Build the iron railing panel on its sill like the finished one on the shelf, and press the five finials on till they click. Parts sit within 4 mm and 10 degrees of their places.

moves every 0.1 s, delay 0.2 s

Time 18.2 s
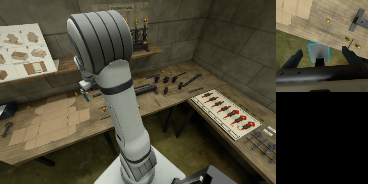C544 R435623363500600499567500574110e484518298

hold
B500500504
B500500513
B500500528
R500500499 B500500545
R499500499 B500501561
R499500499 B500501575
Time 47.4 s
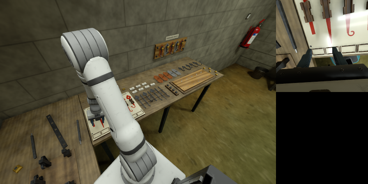C544 R428671340486598488588518544056e466530316

R442498472498483498500
R443498472499484499500
R444499471500485499500
R444499470500487499500
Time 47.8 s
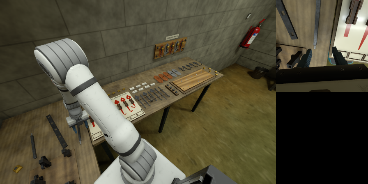C544 R404671328494598481574517566056e452534311

R444499469501488499500
R445499469502488499500
R446499469503489499500
R446499468503490500500
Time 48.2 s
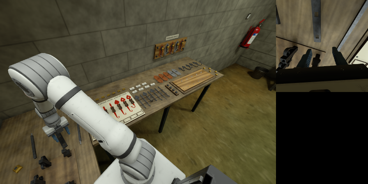C544 R380670314501598482559514579056e438541303

R447500467504491501500
R448501466504491501500
R448502466505492501500
R448504466505493502500
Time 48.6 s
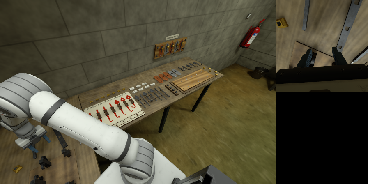C544 R357670300504599488547509588056e426550294

R450507467505494503500
R454511469505494503500
R463516475505496503500
R474520482503498502500
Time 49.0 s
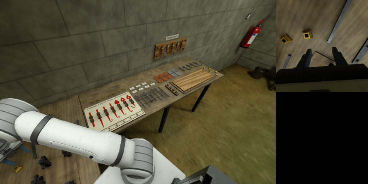C544 R335673286502600496537503593056e415563284

R487519491502499502500
R496515497
R500507500
hold
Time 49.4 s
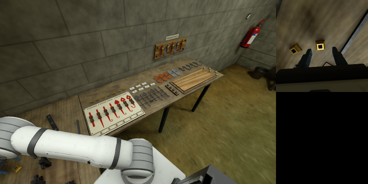C544 R326681279500600501534499594056e408576278

hold
hold
R499506498
R498513496499500500500
R499519497
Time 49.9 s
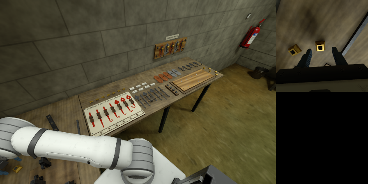C544 R326682279500600501534500594056e408577278

R500520499500500500483
R500516500
R500512500
R500506500
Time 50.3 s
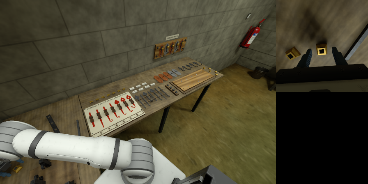C544 R326688278500600500534500594056e406582277

hold
hold
R500500500500500500461
hold
hold
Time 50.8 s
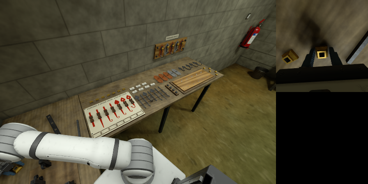C544 R325692278500600500534500594039e405584277

hold
hold
hold
hold
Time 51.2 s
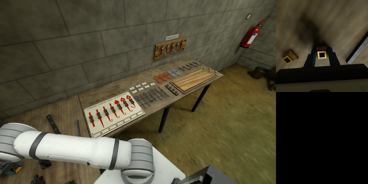C544 R325692278500600500534500594032e405584277

hold
R500494500
R501487499
R504479498
R508473495499499500500
R519471488497498499500
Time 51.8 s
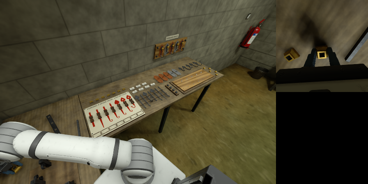C544 R326689278500600500534500594031e406582277

R530472480496497500500
R540473474496496501500
R546474470496495501500
R549476469495494501500
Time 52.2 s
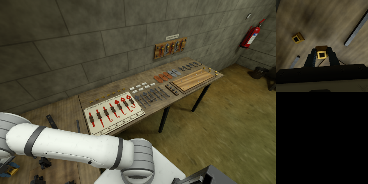C544 R335677272499600496531504595031e412568276

R550479469496493502500
R551481469497492502500
R552483468498491502500
R552489468500487501500
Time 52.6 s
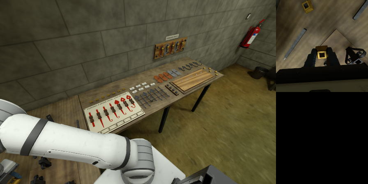C544 R356667259497599490522511597031e425548271

R553494467503481501500
R552499466504477500500
R552503467505475500500
R550508468505473500500
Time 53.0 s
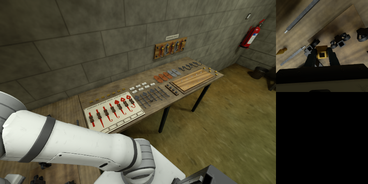C544 R379663245496600491499509600031e440535264

R547511469505473499500
R538514474504476499500
R528515481503482499500
R516514490501490499500
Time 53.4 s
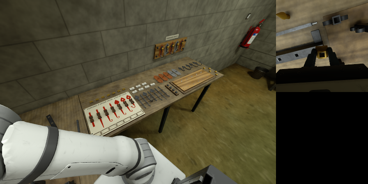C544 R400667232499600498461502592031e448531255

R507512495500496500500
R502507499
hold
hold
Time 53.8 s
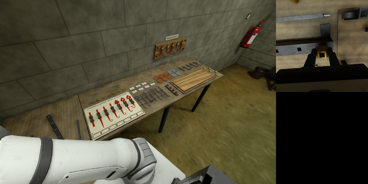C544 R406673228499600499449500586031e448533249

hold
hold
R499507501
R498515502
R498514501
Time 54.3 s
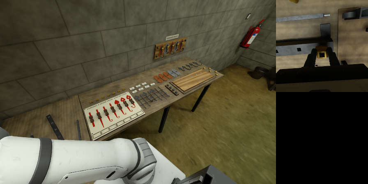C544 R406673228499600499449500586031e448533249

R500508500
R501504500
hold
hold
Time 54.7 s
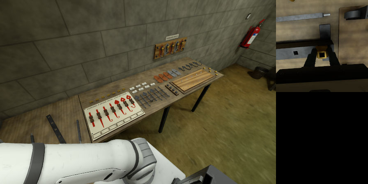C544 R406679228499600499449500586031e444536247

R500500500
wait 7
R500500500500500500513
hold
hold
hold
hold
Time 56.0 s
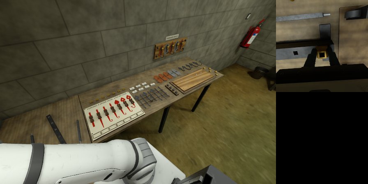C544 R406679228499600499449500586033e444536247

hold
R500499500
R500494500
R499487501500500500512
R497480502500502500500
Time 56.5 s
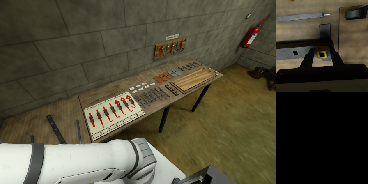C544 R406679228499600499449500586044e444536247

R492475504499505500500
R480476511496512500500
R467480518494519500500
R454484525492525500500
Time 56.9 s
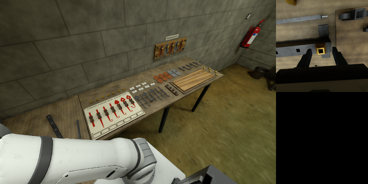C544 R405672229499600499451500587056e448532251

R447487528491527499500
R444492530491525499500
R442497529492521499500
R441502526495514498500
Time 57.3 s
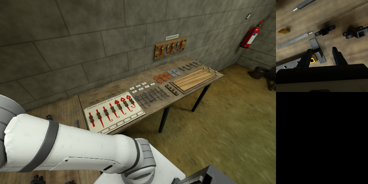C544 R386663238498599488484512598056e444532261

R440507523498507498500
R440512518502500499500
R441514513505495499500
R444515508507492499500
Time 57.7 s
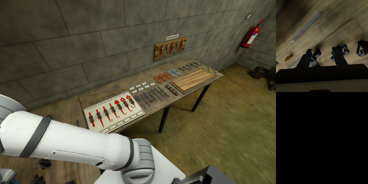C544 R360664249497598480506520598056e430543268

R448516507508491500500
R452516506509492500500
R458517504509494501500
R467518502507496501500
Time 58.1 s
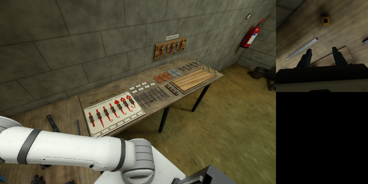C544 R336670254501599489497511599056e415563268

R476518501505497502500
R487516501
R495513500501499501500
R499507500
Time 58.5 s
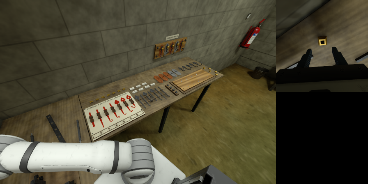C544 R323677256501600498491502600056e406582266

hold
hold
hold
hold
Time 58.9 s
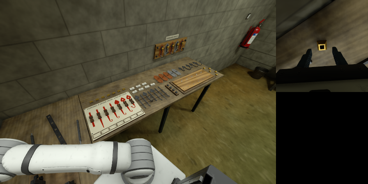C544 R320682256500600500490500599056e405585265

R499506500500501500500
R498513500
R499519500
R500521500500500500483
R500518500
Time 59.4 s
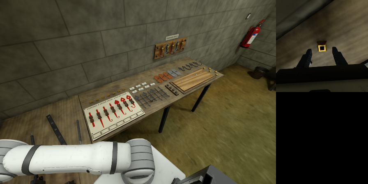C544 R320683256500600500490500600056e404587265

R500512500
R500506500
hold
hold
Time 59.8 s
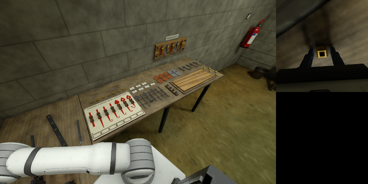C544 R320692256500600500491500600041e403592265

R501500500500500500461
hold
hold
hold
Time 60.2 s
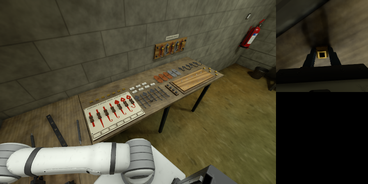C544 R320692256500600500491500600032e403593265

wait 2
R500494500
R500487500
R503479499500501500500
R508475498499502499500
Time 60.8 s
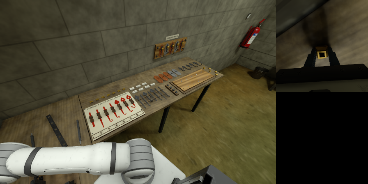C544 R320691256500600500491500600031e404592265

R518474497496504499500
R527477496494507499500
R536478495493509499500
R543479493492511498500
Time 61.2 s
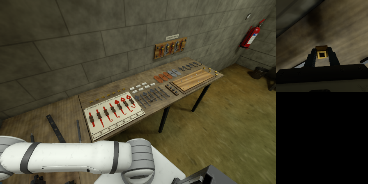C544 R325681255501600496495504600031e406582266

R548480491492513498500
R552480490492514499500
R554480488492514499500
R556480486493514499500
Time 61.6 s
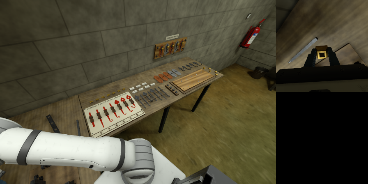C544 R344672252501599485513515598031e416561268

R556482481496510499500
R555485476
R552489470502496499500
R549493465504490500500
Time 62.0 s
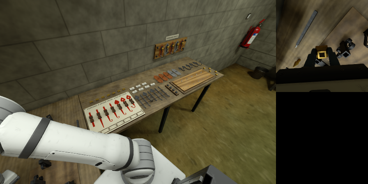C544 R368664245498597477530522593031e432542267

R546497460505485501500
R545500458506481501500
R544502458506479501500
R544503458506479501500
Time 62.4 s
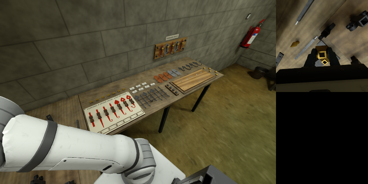C544 R389662230500599483514517598031e444532259

R543504458505478501500
R543506458505477501500
R542508459505477501500
R539510461504478502500
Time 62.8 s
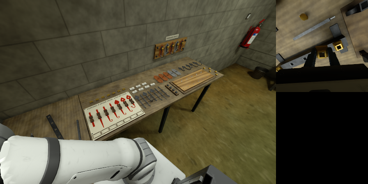C544 R408664212502600493481508598031e453530248

R532512468503482502500
R524513477502487501500
R513513487501492500500
R505511495
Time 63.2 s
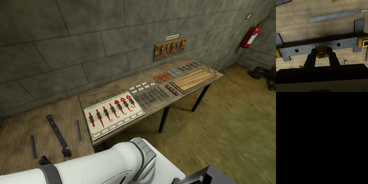C544 R423669197500600499453501588031e459531236

R501506499
hold
hold
hold
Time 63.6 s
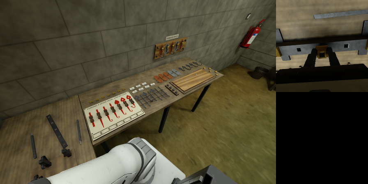C544 R426672195500600500449500586031e459534231

R501509501
R502517501501500499500
R501516501
R500509500
R500503501
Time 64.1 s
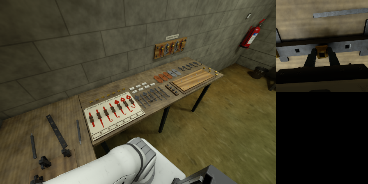C544 R426676195501600500449500586031e457536229

R500502500
hold
hold
R500500500
hold
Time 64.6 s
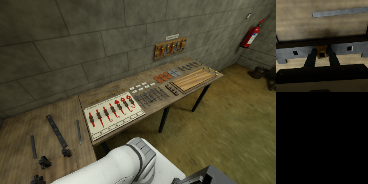C544 R426679195501600501449500586031e456538228

hold
hold
R500500500500500500513
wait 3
R500498500
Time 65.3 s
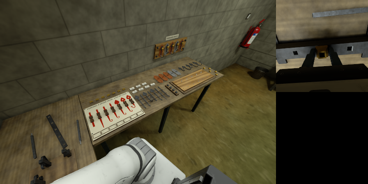C544 R426679195501600501449500586043e456538228

R500493501
R500487502500500500507
R499479503500501500500
R494475509500503500500
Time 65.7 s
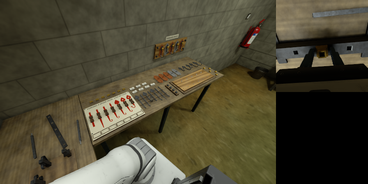C544 R426677195501600501449500586044e457537228

R487476521500508499500
R480481534501512498500
R473486545501516498500
R469491551502518498500
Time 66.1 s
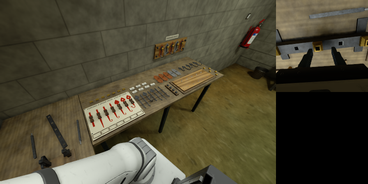C544 R423668200501600500454500589051e459531236

R468494554502519497500
R467496554501518498500
R467497555501518499500
R468498556502518499500
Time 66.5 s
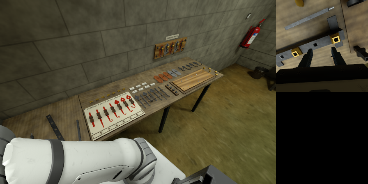C544 R411663220506600501478500598051e455529248

R467498555502518499500
R467499555501517499500
R468499556501516500500
R469499556501516500500
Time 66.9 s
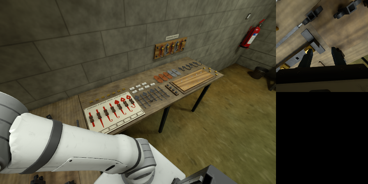C544 R397662244508600501505499600051e448530260

R469499555501516501500
R468500556500515501500
R469500556500514501500
R470501556501513501500
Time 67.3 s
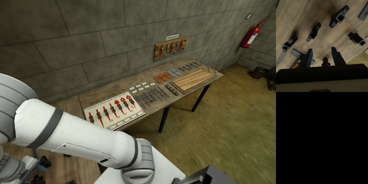C544 R385662265509600499526499597051e441534272

R471504556501512501500
R471506557501511502500
R472509557501510502500
R473512557502510502500
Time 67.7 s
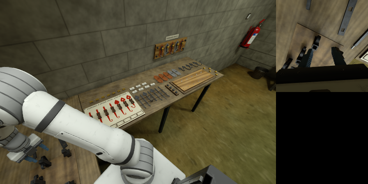C544 R370662292507600497547499588051e434540285

R474514556502509502500
R474516556502508502500
R476518554502508502500
R478521548502507503500
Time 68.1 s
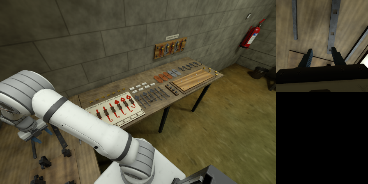C544 R358667316504600498559499580051e426551297

R483523537501505503500
R489522524501503502500
R495518510
R498512502
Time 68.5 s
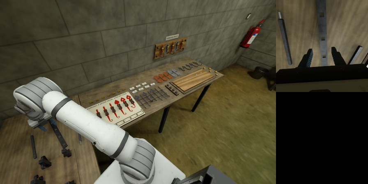C544 R349676337501600499567500574051e420565308

hold
hold
hold
hold
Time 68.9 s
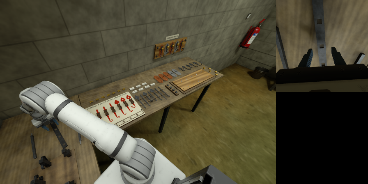C544 R347682339500600500568500573051e418570310

R500506499
R500513498500501500500
R500519498
R500521500500500500484
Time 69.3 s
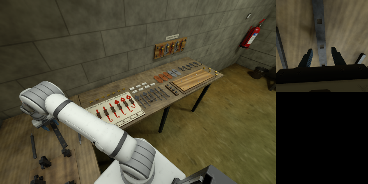C544 R347683339500600500568500573051e418570310

R500518500
R500512500
R500505500
hold
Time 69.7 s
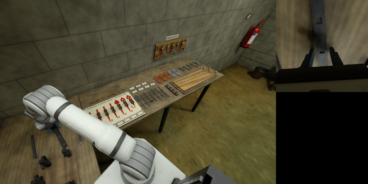C544 R347692339501600500569500573037e416575311

R500500500500500500464
hold
hold
hold
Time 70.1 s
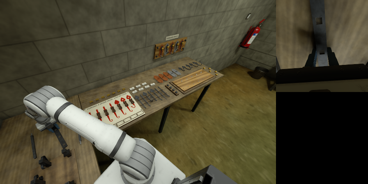C544 R347692339501600500569500573028e415576311

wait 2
R501495500
R501488500
R501478498500502501500
R503473494499504500500
R509470483498510499500
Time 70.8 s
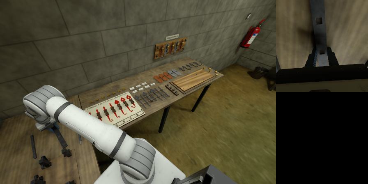C544 R348691339501600500568500573028e416575311

R516472472498514498500
R525474462499512496500
R532478455499508495500
R535481452500505495500
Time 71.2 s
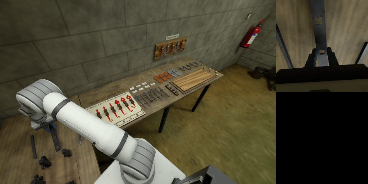C544 R352680332502600498578500563028e420564307

R536483450501502495500
R535485449501502495500
R534487448501502496500
R533488447501502497500
